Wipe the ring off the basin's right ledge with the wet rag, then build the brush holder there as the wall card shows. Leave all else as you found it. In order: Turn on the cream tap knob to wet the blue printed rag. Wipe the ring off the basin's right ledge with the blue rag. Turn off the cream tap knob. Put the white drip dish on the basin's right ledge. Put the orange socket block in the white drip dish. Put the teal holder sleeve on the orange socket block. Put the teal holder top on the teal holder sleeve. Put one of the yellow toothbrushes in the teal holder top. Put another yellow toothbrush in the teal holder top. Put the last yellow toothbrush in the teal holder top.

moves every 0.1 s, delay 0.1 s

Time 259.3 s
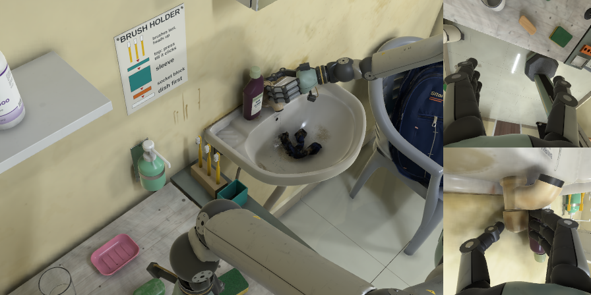C548 R539768553405531500501500400044t500468645i523530647m500529646r477529647e662698524 L488726343501600501551499586126t500576645i523426647m500426647r477426647e544628298

hold
hold
hold
Rt500504500i500496500m500497500r500496500
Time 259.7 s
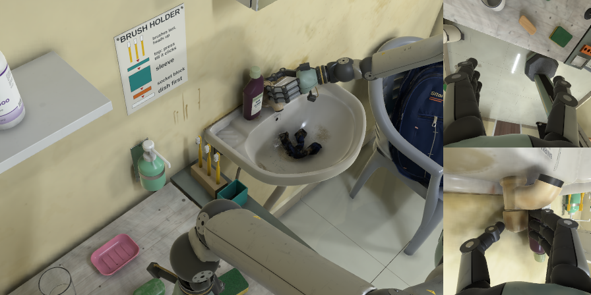C548 R539768553405531499501500400043t500468645i523530647m500529646r477529647e662698524 L488726343501600501551499586126t500576645i523426647m500426647r477426647e544628298

Rt500505500i500495500m500496500r500495500
Rt500505500i500495500m500496500
Rt500500499i500495500m500496500r500495500
Ri500495500m500501500r500495500
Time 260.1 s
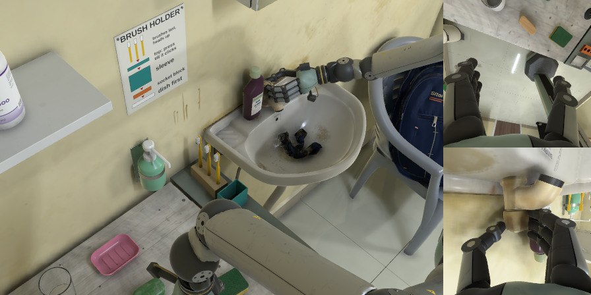C548 R539768553405531499501500400038t500471645i523526647m500527646r477525647e662699524 L488726343501600501551499586126t500576645i523426647m500426647r477426647e544628298

Ri500495500r500495500
Ri500495500m500501500r500495500
Ri500500499r500495500
Rt500499500i500501500r500495500
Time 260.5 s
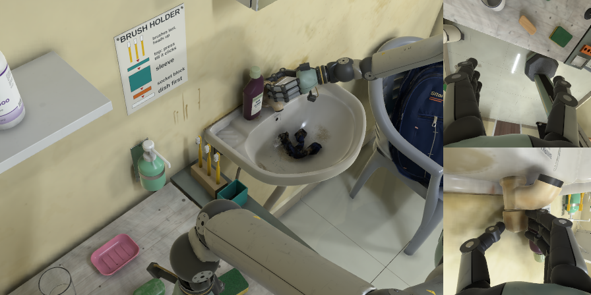C548 R539768552405531499501500400040t500469645i523522647m500528647r477520647e662699524 L488726343501600501551499586126t500576645i523426647m500426647r477426647e544628298

Rr500495500
Rr500495500
Rr500495500
Rr500495500
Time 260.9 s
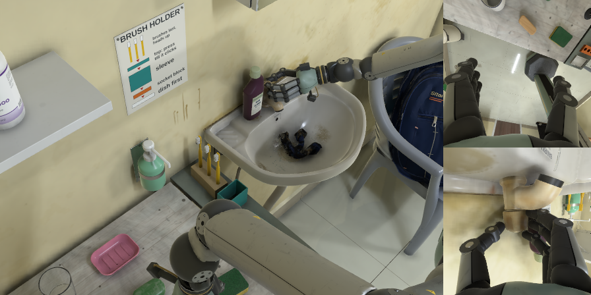C548 R539768553405531499501500400041t500469644i523523647m500528647r477514647e662699524 L488726343501600501551499586126t500576645i523426647m500426647r477426647e544628298

Rr500495500
Rr500495500
Rr500495500
Rt500501500i500499500m500499500r500500499
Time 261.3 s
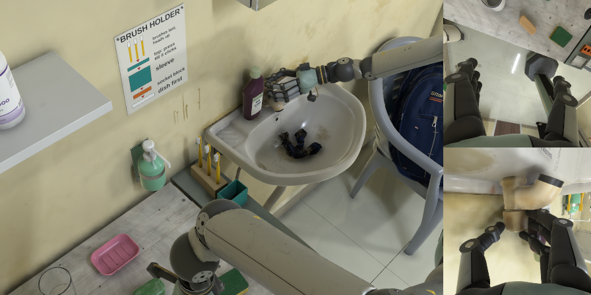C548 R539768553405531499501500400041t500469644i523523647m500528647r477509647e662698524 L488726343501600501551499586126t500576645i523426647m500426647r477426647e544628298

Rt500511498i500494499m500494499r500496498
Rt500521494i500488496m500489497r500492495
Rt500522493i500488496m500488497r500491496
Rt500521493i500487496m500488497r500493497
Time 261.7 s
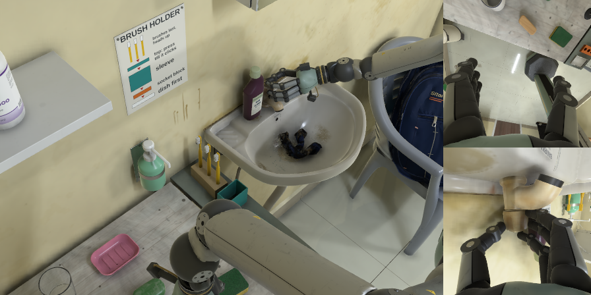C548 R539768553405531499501500400036t500472644i523522647m500526646r477504645e662698524 L488726343501600501551499586126t500576645i523426647m500426647r477426647e544628298

Ri500487496
Rt500523492i500484495m500485496r500495499
Rt500524491m500484496r500496499
Ri500483495
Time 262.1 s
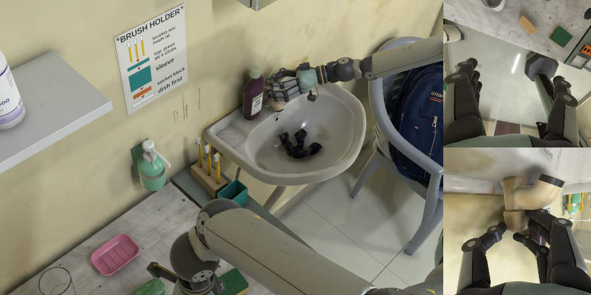C548 R539768553405531499501500400035t500473644i523522646m500526646r477497642e662698524 L488726343501600501551499586126t500576645i523426647m500426647r477426647e544628298

hold
R500499498501498500500
R499499499501495500500
R497499499501493501500
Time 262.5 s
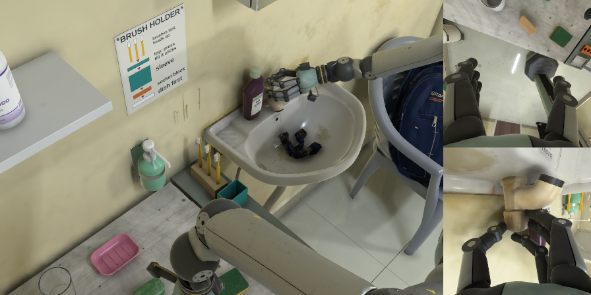C548 R539768553405531498502500400034t500474644i523522647m500526647r477494641e662699524 L488726343501600501551499586126t500576645i523426647m500426647r477426647e544628298

R496499499501492501500
R495499499501491500500
R494499498501491500500
R493498497501491500500t500521493i500481493m500482495
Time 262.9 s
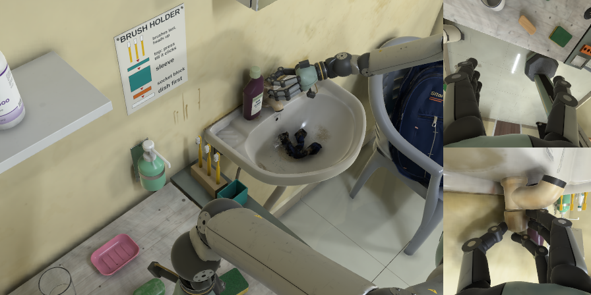C548 R539768554406531488513499401033t500475643i523523647m500526647r477494641e658700524 L488726344501600501551499586126t500576645i523426647m500426647r477426647e544628298

R493498497501491500500
R493498496501491501500
R493498496502490501500t500519494i500479493
R493498495502490500500
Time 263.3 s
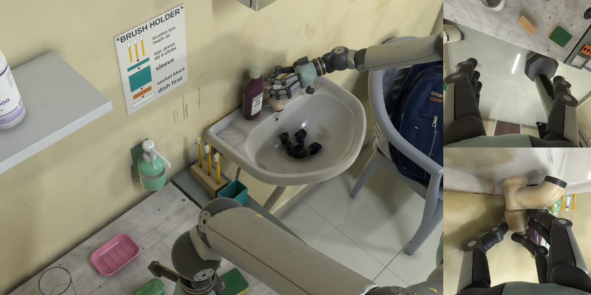C548 R539768554408531477524499403032t500477642i523524648m500526647r477494641e654703523 L488726344501600500551499586126t500576645i523426647m500426647r477426647e544628298

R492498495502490500500
R492498494502489501500
R492498494502489501500t500520493i500482494m500484495
R490498494501492501500
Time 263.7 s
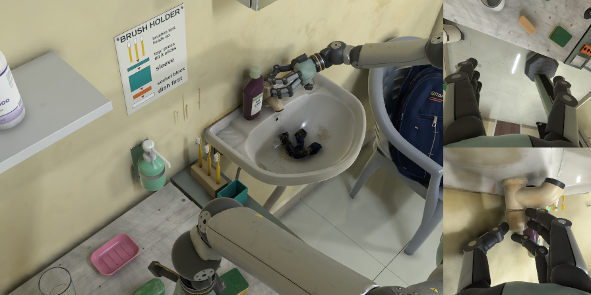C548 R540768555411531466535499406030t500477643i523521647m500525647r477494641e648706521 L489726344500600501551499586126t500576645i523426647m500426647r477426647e544628298

R489498493
R489498493501494500500
hold
hold
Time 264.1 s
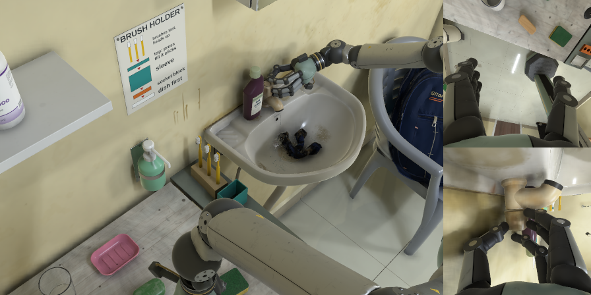C548 R540769555412531464538500407029t500477643i523520647m500524647r477494641e646708520 L489726343500600501551499586126t500576645i523426647m500426647r477426647e544628298

hold
hold
hold
hold
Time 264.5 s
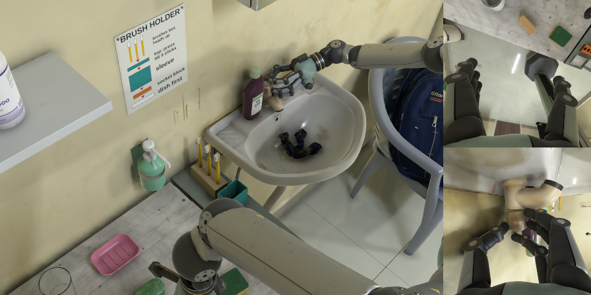C548 R540769555412531464538500407029t500477643i523520647m500524647r477494641e646708520 L489726343500600501551499586126t500576645i523426647m500426647r477426647e544628298

hold
hold
hold
hold
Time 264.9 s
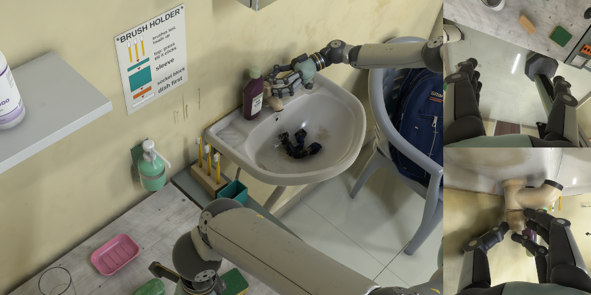C548 R540769555412531464538500407029t500477643i523520647m500524647r477494641e646708521 L489726343500600501551499586126t500576645i523426647m500426647r477426647e544628298

hold
hold
hold
hold
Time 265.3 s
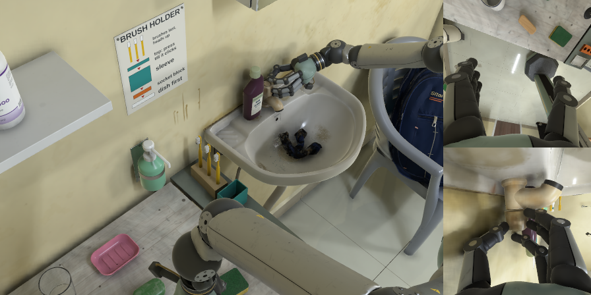C548 R540769555412531464538500407029t500477643i523520647m500524647r477494641e646708521 L489726343500600501551499586126t500576645i523426647m500426647r477426647e544628298

hold
hold
hold
hold
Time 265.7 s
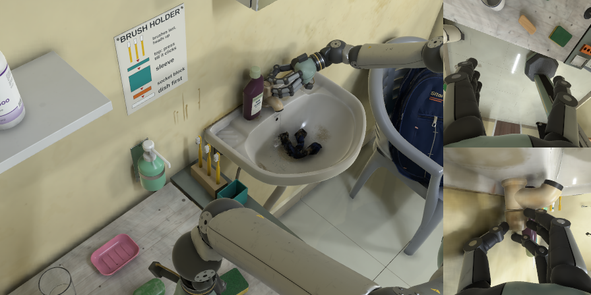C548 R540769555412531464538500407029t500477643i523520647m500524647r477494641e646708521 L489726343500600501551499586126t500576645i523426647m500426647r477426647e544628298

hold
hold
hold
hold
